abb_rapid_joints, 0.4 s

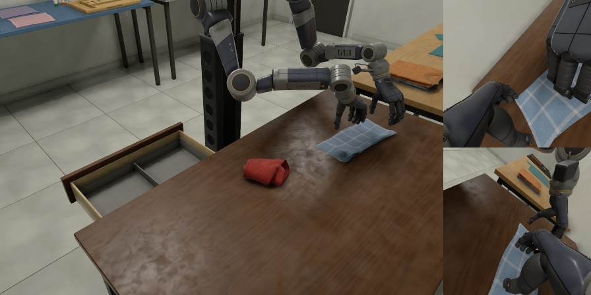R joints 4 49 -57 63 66 -69 -50, 496 82 183, 0 -1 -100, 1 100 -1, 67, tips 15 6 124, 21 88 125, 4 88 125, -12 88 122, -28 90 109. L joints 42 25 -44 88 23 -68 -9, 554 231 178, 3 0 -100, -98 22 -3, 77, tips 15 -1 124, 21 -93 126, 4 -94 125, -13 -95 122, -28 -96 107. Torso joints 610. Base. Camera 1041 -901 835, -64 49 -59, 62 79 -1
T_ROB_R: MoveAbsJ [4.5,49.4,-56.7,62.5,66.3,-68.9,-50.1], vmax, fine, tool0;
T_ROB_R: g_MoveTo 67.0;
T_ROB_R: Set_thumb [15.3,5.8,124.0];
T_ROB_R: Set_index [20.9,87.9,125.3];
T_ROB_R: Set_middle [4.1,87.7,125.3];
T_ROB_R: Set_ring [-12.2,88.1,122.0];
T_ROB_R: Set_little [-27.9,90.2,108.8];
T_ROB_L: MoveAbsJ [41.9,25.2,-44.0,88.1,23.2,-67.7,-8.7], vmax, fine, tool0;
T_ROB_L: g_MoveTo 77.2;
T_ROB_L: Set_thumb [15.3,-1.0,124.4];
T_ROB_L: Set_index [20.7,-92.6,125.7];
T_ROB_L: Set_middle [4.2,-93.8,125.3];
T_ROB_L: Set_ring [-12.7,-94.6,121.9];
T_ROB_L: Set_little [-28.0,-95.7,106.7];
Set_torso [609.8];
Set_base [0.0,0.0,0.0];

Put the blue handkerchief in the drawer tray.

T_ROB_R: MoveAbsJ [3.6,49.9,-56.5,61.4,66.4,-68.5,-50.0], vmax, fine, tool0;
T_ROB_R: g_MoveTo 66.6;
T_ROB_R: Set_thumb [15.4,6.3,124.3];
T_ROB_R: Set_index [21.0,87.4,125.9];
T_ROB_R: Set_middle [4.4,87.3,125.6];
T_ROB_R: Set_ring [-12.2,88.3,122.0];
T_ROB_R: Set_little [-27.8,90.5,109.4];
T_ROB_L: MoveAbsJ [38.2,35.6,-47.0,78.6,44.7,-69.9,-31.1], vmax, fine, tool0;
T_ROB_L: g_MoveTo 68.5;
T_ROB_L: Set_thumb [15.2,-5.9,124.7];
T_ROB_L: Set_index [20.7,-88.9,125.7];
T_ROB_L: Set_middle [4.2,-88.9,125.3];
T_ROB_L: Set_ring [-12.6,-89.5,121.9];
T_ROB_L: Set_little [-27.9,-90.1,108.8];
Set_base [0.0,0.1,0.0];
